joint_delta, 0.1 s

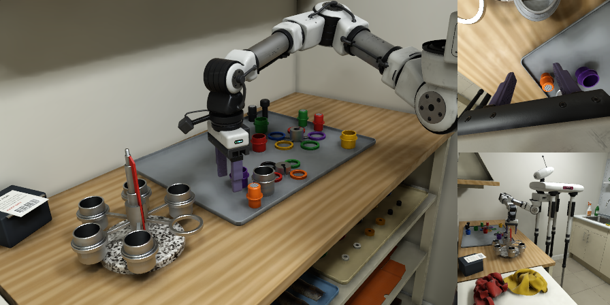R joints 23 108 -92 117 -75 80 26, 586 259 105, 1 0 -100, 92 -40 0, 67. Torso joints 668. Base. Camera 9 853 541, 63 -65 -41, -73 -68 -5

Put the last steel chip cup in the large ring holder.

R589496505545493497458500 B500500500
